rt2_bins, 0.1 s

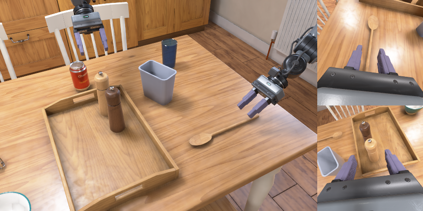R 642 -261 981, 57 55 -62, 69 -72 0, 72. L 567 273 822, 63 -51 -58, -63 -78 0, 40. Base. Camera 1310 271 1444, -69 -30 -66, -39 92 -1

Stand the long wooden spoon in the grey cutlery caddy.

0 128 128 128 128 128 128 60 131 125 118 128 128 126 153 128 128 128
